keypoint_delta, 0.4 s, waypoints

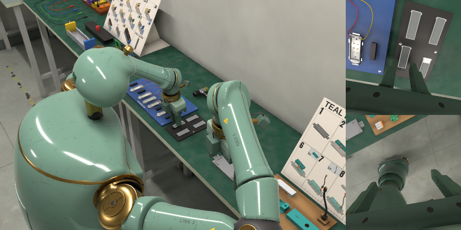R 97 712 669, 0 100 0, 40 0 -91, 110. L -30 1002 1203, 8 100 5, 56 -1 -83, 26. Base. Camera 1041, -3 63 78, 100 4 0

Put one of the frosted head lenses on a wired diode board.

R500500500 L503510503 B500500500
